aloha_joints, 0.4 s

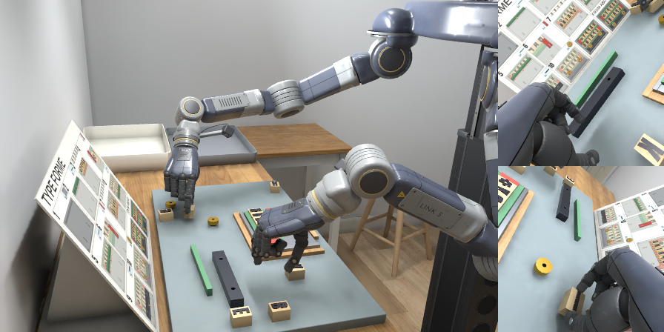R joints 25 65 -67 43 99 -67 -72, 631 -117 54, 4 13 -99, 27 95 14, 15, tips 15 26 124, 15 68 125, 6 43 71, -10 40 62, -21 39 56. L joints 57 32 -57 102 40 -73 -13, 526 211 86, 12 -6 -99, -90 42 -14, 24, tips 15 -20 124, 15 -74 126, 7 -44 74, -10 -40 66, -22 -39 59. Torso joints 587. Base. Camera 756 858 518, -25 -90 -35, -97 26 3
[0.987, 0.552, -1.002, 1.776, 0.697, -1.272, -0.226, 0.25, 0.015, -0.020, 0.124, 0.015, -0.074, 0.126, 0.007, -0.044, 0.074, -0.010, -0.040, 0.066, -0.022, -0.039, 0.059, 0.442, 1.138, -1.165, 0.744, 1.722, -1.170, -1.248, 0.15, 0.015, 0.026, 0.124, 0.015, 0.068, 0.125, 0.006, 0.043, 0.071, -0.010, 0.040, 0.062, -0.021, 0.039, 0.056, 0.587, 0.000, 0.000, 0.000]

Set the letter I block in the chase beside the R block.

[0.987, 0.553, -1.002, 1.779, 0.698, -1.275, -0.224, 0.25, 0.015, -0.020, 0.124, 0.015, -0.074, 0.126, 0.006, -0.044, 0.074, -0.010, -0.040, 0.066, -0.021, -0.039, 0.059, 0.623, 1.107, -1.286, 1.169, 1.566, -0.998, -0.788, 0.00, 0.016, 0.040, 0.121, 0.016, 0.055, 0.122, 0.006, 0.043, 0.067, -0.010, 0.040, 0.058, -0.021, 0.040, 0.053, 0.587, 0.000, 0.000, 0.000]
